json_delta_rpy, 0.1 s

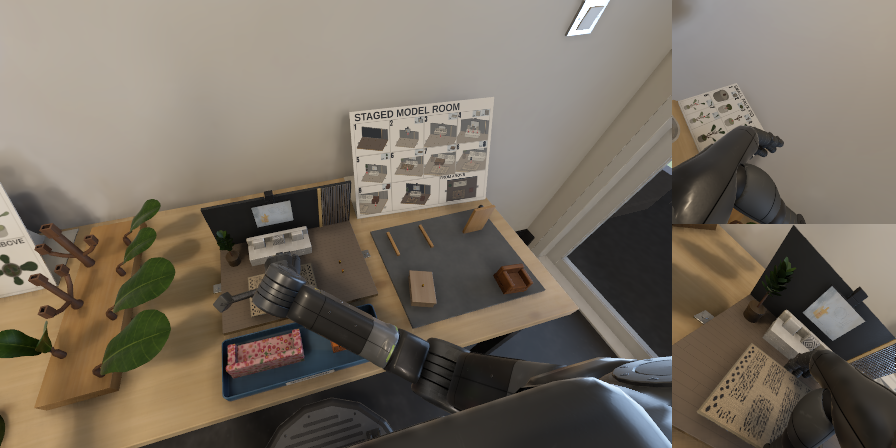R 419 22 22, 3 -5 -100, 100 2 3, 96, tips 16 -14 122, 22 103 124, 3 103 124, -13 112 119, -28 109 99. L 248 485 377, 81 -57 13, -57 -82 -4, 96, tips 15 12 123, 21 -106 124, 4 -106 125, -13 -107 122, -28 -104 102. Base. Head -14 50. Camera 64 -17 665, 62 -16 -77, -25 -97 0

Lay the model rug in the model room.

{"right": {"position": {"x": 0.0, "y": 0.0, "z": -1.0}, "grip": 0.90}}
